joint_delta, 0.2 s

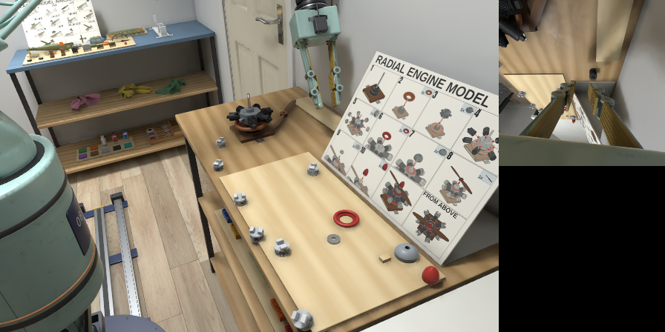R joints -19 53 88 -32 61 -38, 819 109 925, -11 -53 -84, 98 -19 0, 35. Torso joints 166. Camera 292 -753 1353, 26 80 -53, 93 -36 -9

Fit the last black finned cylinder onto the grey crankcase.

R472545486382532526500
